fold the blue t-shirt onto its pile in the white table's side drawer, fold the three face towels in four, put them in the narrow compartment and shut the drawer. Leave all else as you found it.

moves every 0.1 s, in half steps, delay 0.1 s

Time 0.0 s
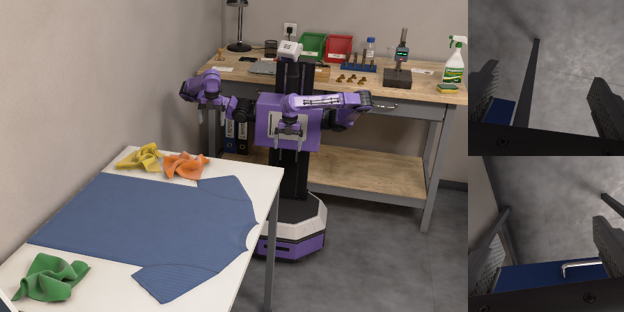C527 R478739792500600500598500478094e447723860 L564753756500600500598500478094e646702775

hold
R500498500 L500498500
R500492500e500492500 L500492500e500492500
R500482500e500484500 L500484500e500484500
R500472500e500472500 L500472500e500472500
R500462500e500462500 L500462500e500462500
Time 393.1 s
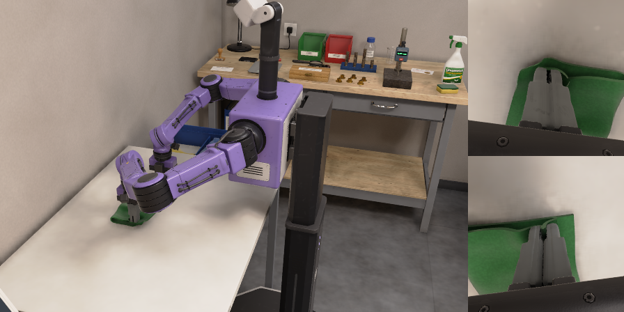C527 R436752665500600500596500472005e481673733 L418751610500600500404500529003e448676534

R507500498500500500512 L507500496500500500514
R509500497 L510500495
R512500495500500500508 L512500495500500500509
R512500495 L512498495
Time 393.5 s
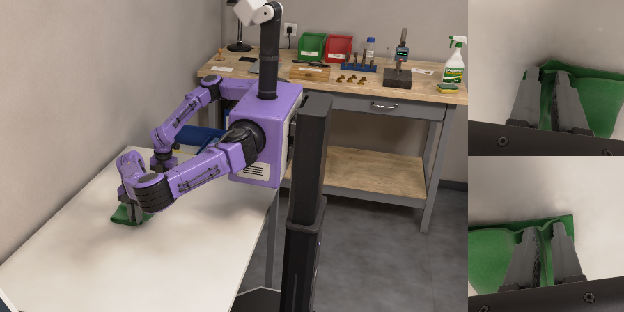C527 R437752665500600500596500472025e481673733 L419751609500600500404500529026e448676533

R512500495500500500509e503508503 L512498495500500500508
R511500497e503508503 L512498495
R511496497500500500503e501502502 L512496493500500500505
R509478497e501486504 L511480493
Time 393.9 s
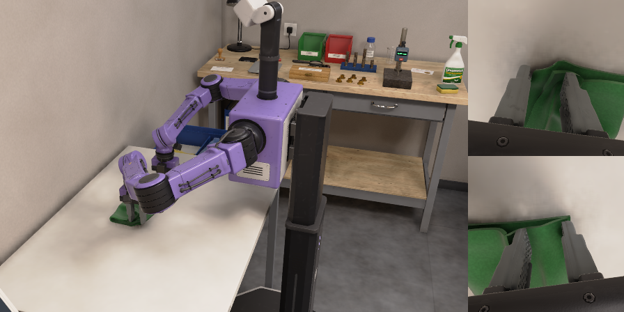C527 R439752664500600500596500472034e481674733 L420750609500600500404500529034e449675532

R507454498500500500503e500470506 L509460492498500499505
R505434497e500462506 L506442493
R502426499500504500500e499458504 L504438493
R500438492500516500500e496460499 L498446491500500500500
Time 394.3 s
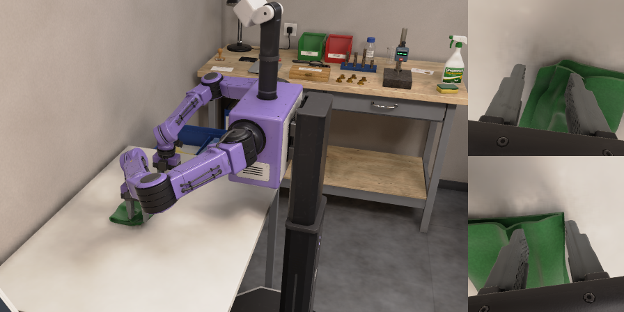C527 R440747664500600500596500472040e482671734 L422746607500600500404500529044e450674530

R496452486500530500504e494468492 L489460486500500500505
R492466479499540502500 L484472483
R488472476499546502500 L480478482
R488474476499548502500 L480482482
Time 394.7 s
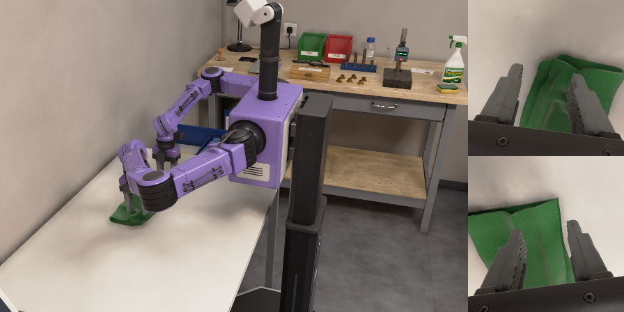C527 R440738662499600500591500458044e481664733 L420738605500600500404500529049e452671528

R490476476498550501504 L480482482500500500504
R490476476497550503500e489478480 L480480482
R489476474497550503500e491480481 L479480481e509496490
R488474476499550504500e491480481 L480480482
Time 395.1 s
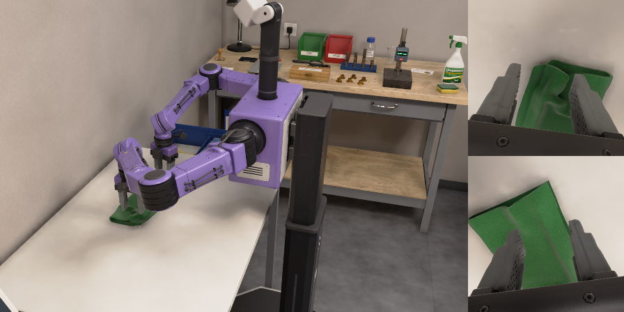C527 R438735659498600499579501438048e479661731 L418736603500600500404500529053e452670527

R488474476499550504504 L481482480500500500504
R488474476499550504500 L481482480
R488474476497550503500 L479480481
R491476474497550503500 L480480482
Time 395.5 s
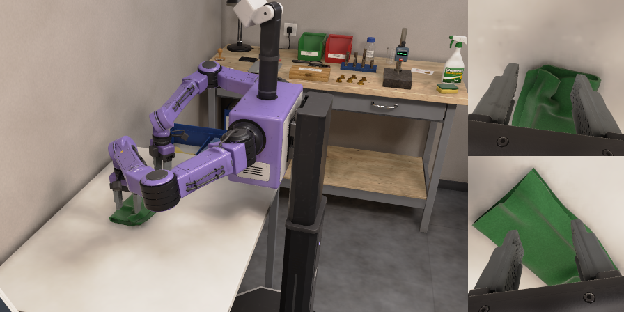C527 R436730655496600499557502418052e478656726 L414733600500600500404500529057e454669526

R490476476498550501504e493472475 L480480482500500500504
R490476476499550502500e493472473 L480480482
R488474476499550502500e493476473 L480482482500500500503
R488474476499550504500 L480482482
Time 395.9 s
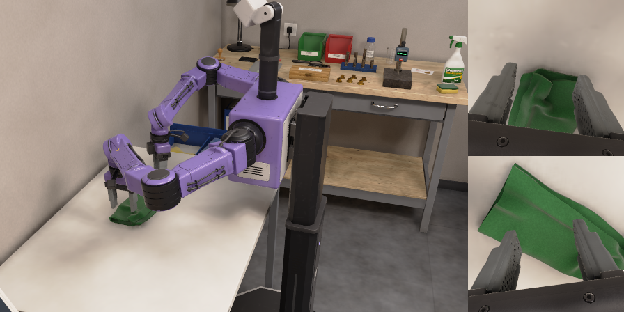C527 R435727651495600500534501406056e476652722 L411730597500600500404500529064e455668525

R488474476499550504504 L480480482
R490476476497550503500 L480480482
R490474476497550503500 L480480482500500500504
R490476476497550503500e498472470 L481480480
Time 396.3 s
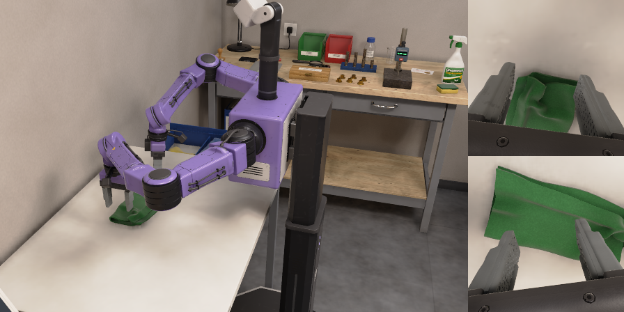C527 R433723647493600501508501400060e476647718 L408727594500600500404500529068e455667524

R490474476499550504504e498474470 L480480482
R490474476499550504500 L479480481
R490476476499546502500 L480482482
R493482483499534502500 L486488485
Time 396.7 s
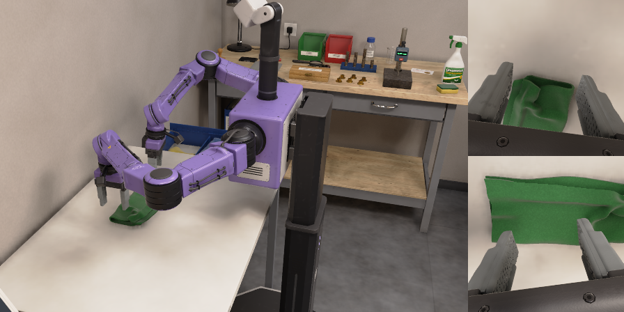C527 R432719644492600502481500402064e476642713 L405724591500600500404500529068e456666524

L492492491500500500503
hold
hold
hold
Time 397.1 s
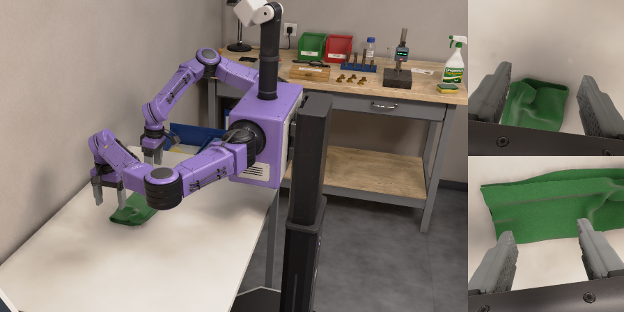C527 R431718642492600503470500405064e476641711 L404723589500600500404500529071e456666524

hold
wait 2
R488528498501500504500
R478558498500502506500e487532488
R468584497502500509500e481546480
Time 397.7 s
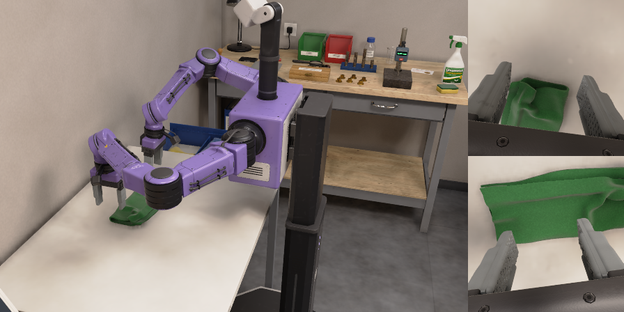C527 R430719642491600503470500405064e475642710 L404723590500600500404500529071e456666524

R462594495503500509500e480558477
R459596496503500511500
R459596496505500512500
R462596495502500513500
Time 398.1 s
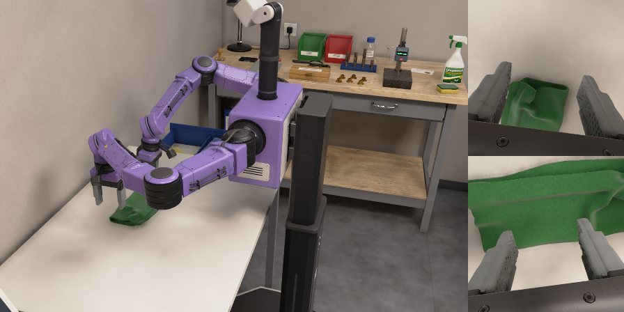C527 R424733641486599504469500405064e472651706 L404723590500600500404500529071e456666524

R464594495503500511500e487556467
R474576496502500509500e490550476
R484556497
R492538500
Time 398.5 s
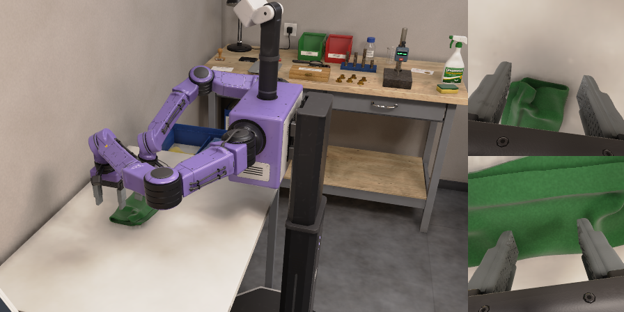C527 R419746640481598506469500405064e470658702 L404723590500600500404500529071e456666524

R498528499
R500526500
R500524500
R500518500
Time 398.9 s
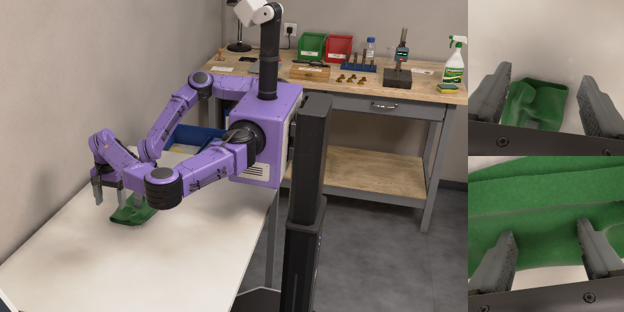C527 R419751640481598506469500405064e470661701 L404723590500600500404500529071e456666524

hold
hold
hold
R500502500500500500490
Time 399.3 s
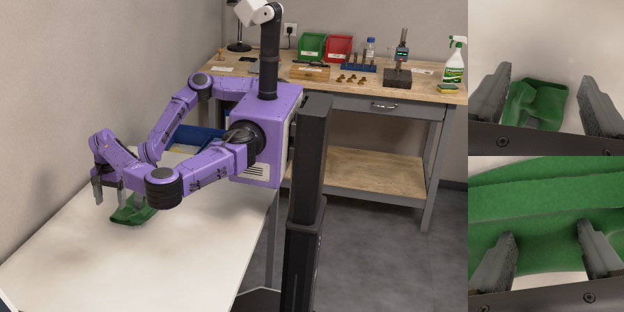C527 R419752640480598506469500405064e470661700 L404722590500600500404500529071e456666524

R500502500500500500490
hold
hold
R499502502500500500490
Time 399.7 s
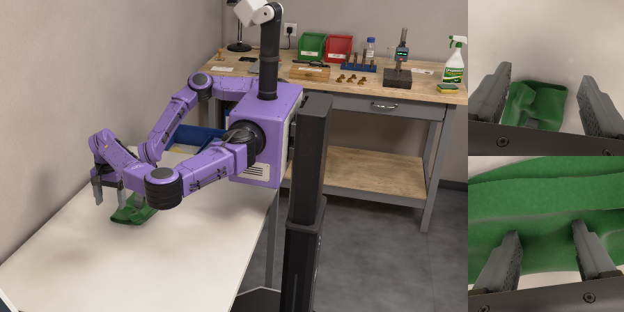C527 R419752640480598506469500405054e470661700 L404723590500600500404500529071e456666524

R499502502500500500490
R499502502500500500504
hold
R500502500500500500490
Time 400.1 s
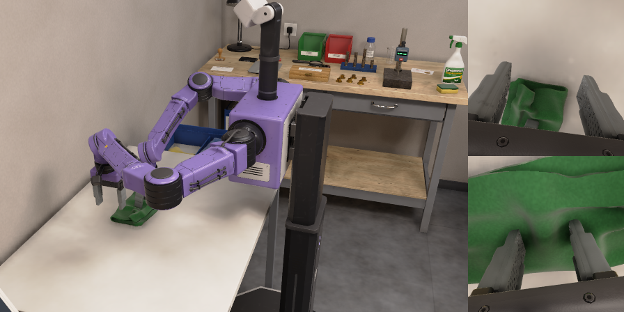C527 R419752640480598506469499405049e470661701 L404723590500600500404500529071e456666524

R500502500500500500490
hold
hold
R502502501500500500490
R502502501500500500490
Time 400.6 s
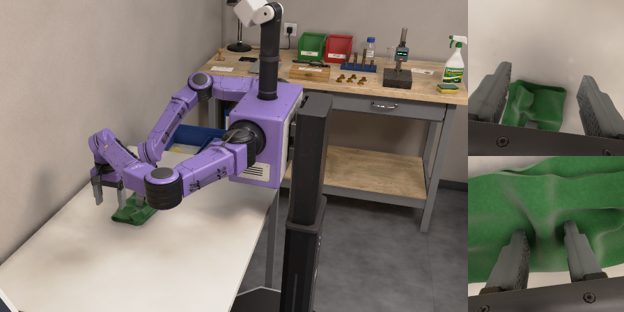C527 R419752640480598506469499405039e470661700 L404723590500600500404500529071e456666524

R502502501500500500503
hold
R499502502500500500490
R499502502500500500490
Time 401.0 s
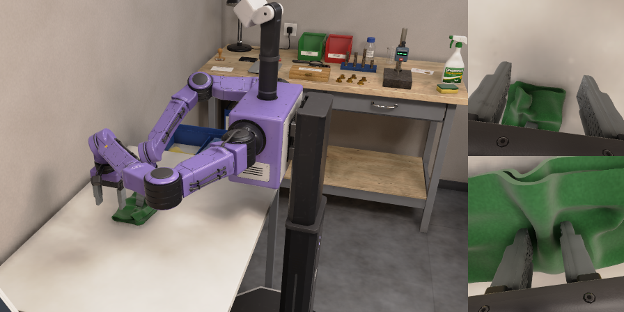C527 R419752640480598506469499405032e470661701 L404723590500600500404500529071e456666524

hold
hold
R500504500502500501490
R500504500502500501490
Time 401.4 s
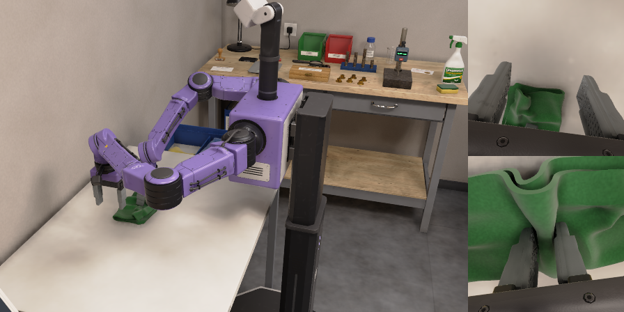C527 R419752640480598506469499405022e470661701 L404723590500600500404500529071e456666524

hold
hold
hold
R502504501500500500494
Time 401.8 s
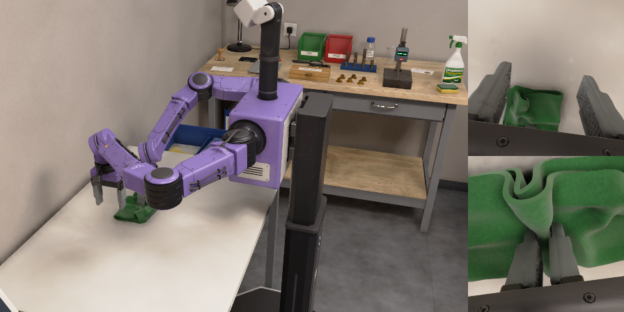C527 R419752640480598506469500405014e470661700 L404723590500600500404500529071e456666524

hold
hold
hold
hold
R502504501501498498490
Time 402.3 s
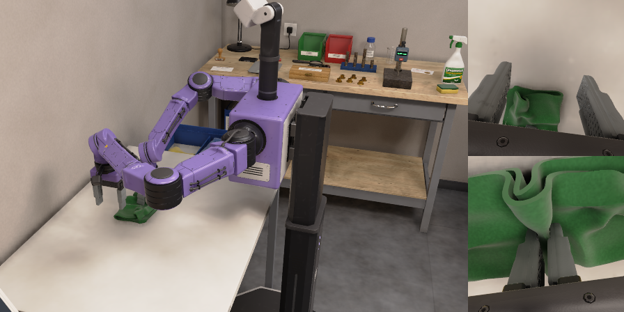C527 R419752640479598506469500405011e470661700 L404723590500600500404500529071e456666524

hold
hold
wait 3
R501488502 L501494496505500497500
R499472502e503486511 L500488492511500497500
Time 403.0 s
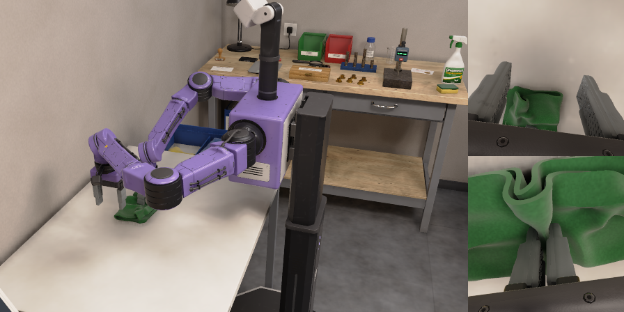C527 R419752640480598506470500405009e470661700 L404723590500600500404500529071e456666524

R499456502e503478511 L499482489518500495500
R500446500e504474514 L500478487521500494500
R501444498 L500478485521500494500
R501440498 L500476485521500494500
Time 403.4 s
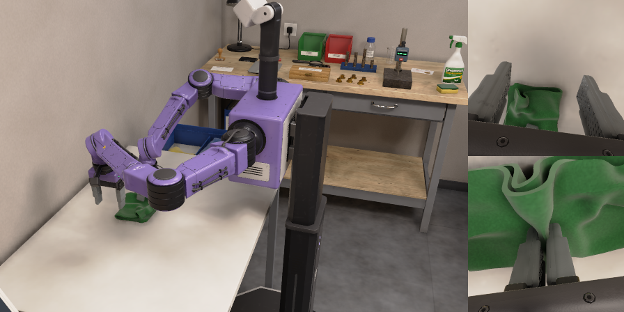C527 R419746641480598506470500405009e471657702 L404720588503600509404500529071e459666521

R500432500 L501476484523498492500
R500418500e509456513 L499474483528500492500
R502410501e512452516 L499472481530500490500
R502404501e512454514 L499472481532500491500
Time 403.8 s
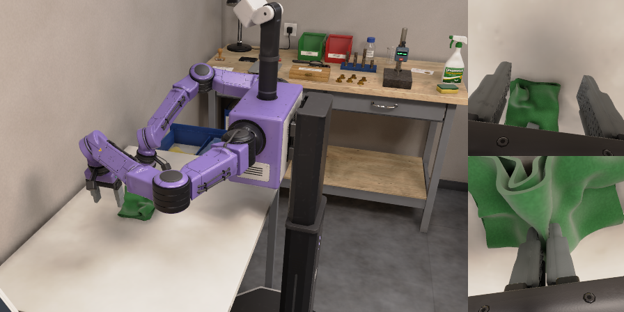C527 R419737640480598506470500405009e471652703 L404717586506598519404500529071e462666519

R502404501e514452510 L499472481532500491500
R500402500e514454508 L499472481532500491500
R500404500 L499470481532500491500
R500408500 L499472481530500490500
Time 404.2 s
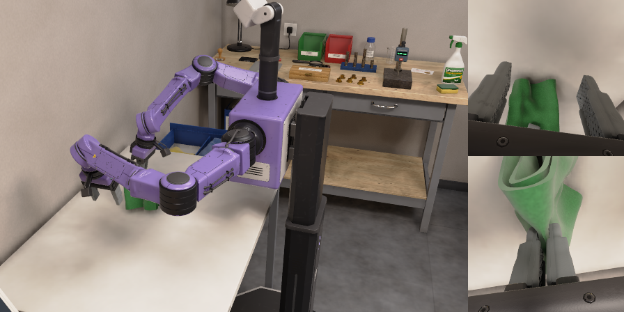C527 R419721640480598506470500405009e474643705 L404712583511592537404500529071e468665515

R500432500 L498478487523500492500
hold
R500484500
L500498500
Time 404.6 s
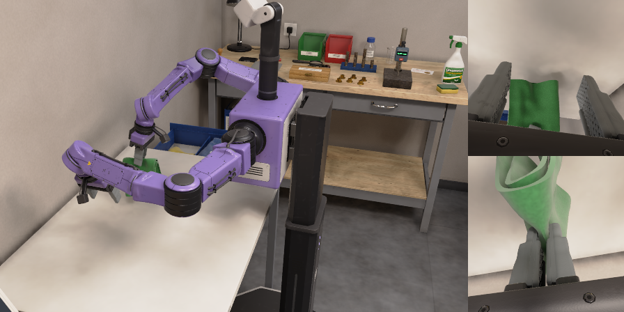C527 R419711640480598506470500405009e475639705 L403709580514587548404500529071e469665514

hold
hold
hold
hold
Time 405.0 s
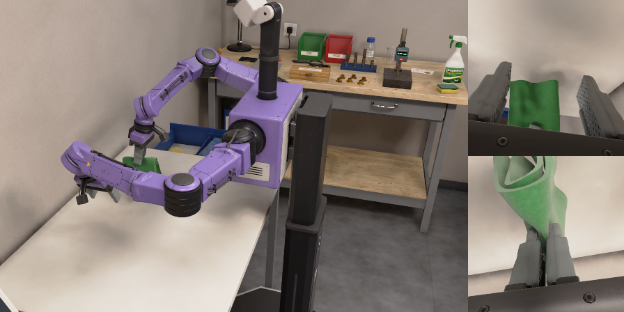C527 R419711640480598506470500405009e475639705 L403709581515586548404500529071e469665514

L502500501
hold
hold
hold
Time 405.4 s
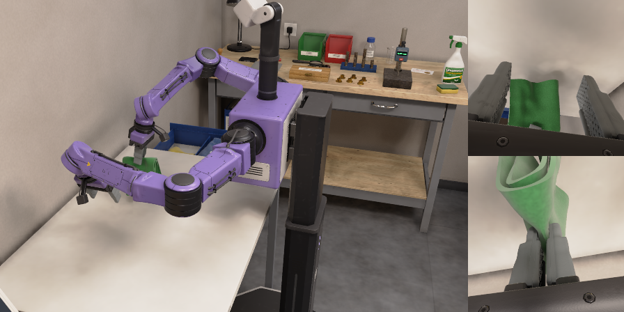C527 R419711640480598506470500405009e475639705 L404709581515586548404500529071e469665514

hold
hold
hold
hold
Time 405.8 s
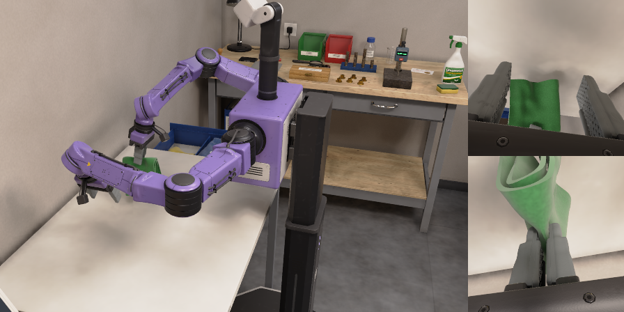C527 R419711640480598506470500405009e475639705 L404709580515586548404500529071e469665514

hold
hold
hold
hold
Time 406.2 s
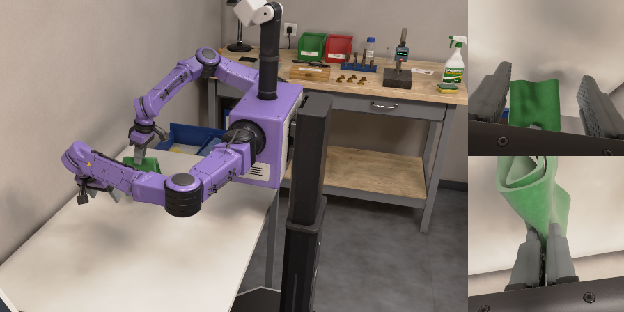C527 R419711640480598506470500405009e475639705 L404709580515586548404500529071e469665514

hold
hold
hold
hold
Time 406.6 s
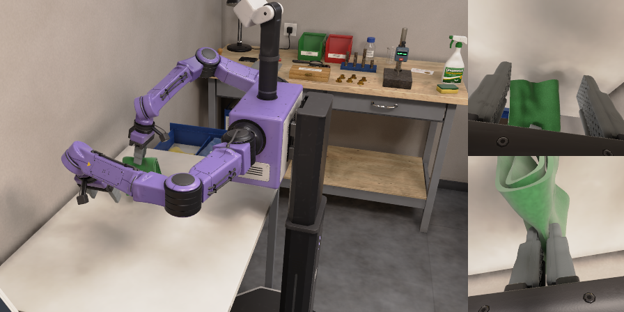C527 R419711640480598506470500405009e475639705 L404709580515586548404500529071e469665514

hold
hold
hold
hold
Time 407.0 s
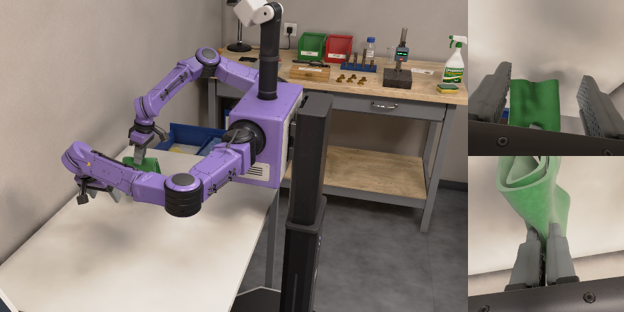C527 R419711640480598506470500405009e475639705 L404709580515586548404500529071e469665514

hold
hold
hold
hold
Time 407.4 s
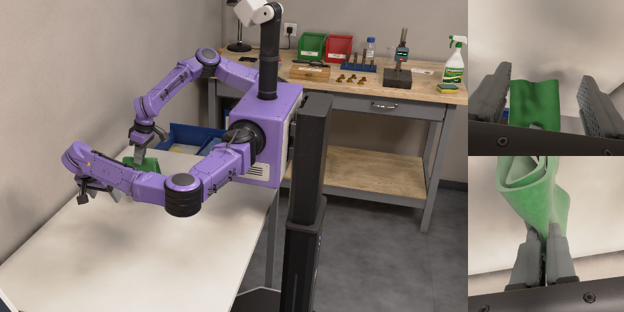C527 R419711640480598506470500405009e475639705 L404709580515586548404500529071e469665514

hold
R518498537e510494543
R536496574e524486580
R554494606e540480612
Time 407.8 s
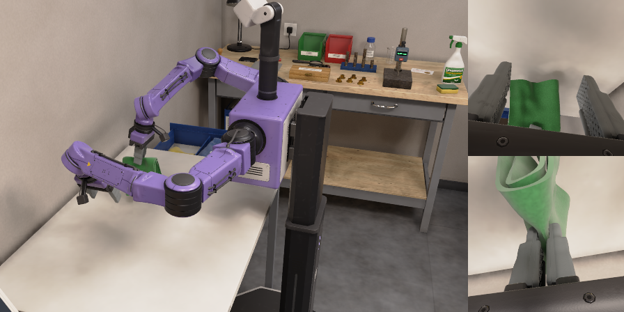C527 R419711642480598507470500405009e476638709 L404709580515586548404500529071e469665514

R562494621e552480620
R565496624e561482618
R565496624e567488616
R563496623501500498500e575492612
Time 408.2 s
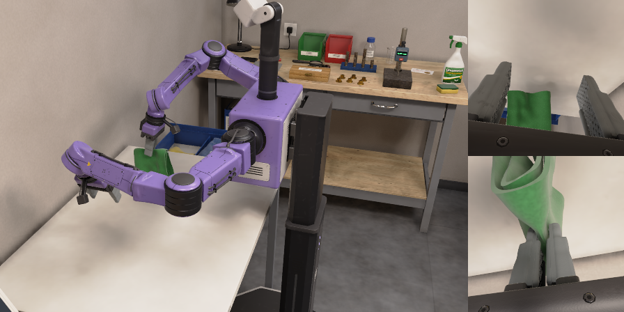C527 R428710660479598506470499405009e485635727 L404709581515586548404500529071e469665514

R563496623e584498611
R565496626e590504604
R565496626e597512600 L501500502
R565496624e605518596
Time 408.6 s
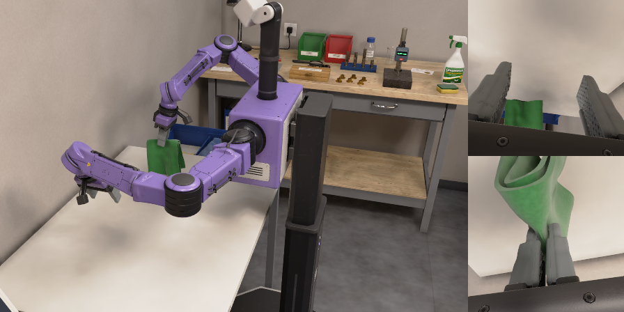C527 R437709679479598506470499405009e498636744 L404709581515586548404500529071e469665514

R565498624e611526590
R565496624e620532582
R563496625e626540575
R553500629503500497500e619546563
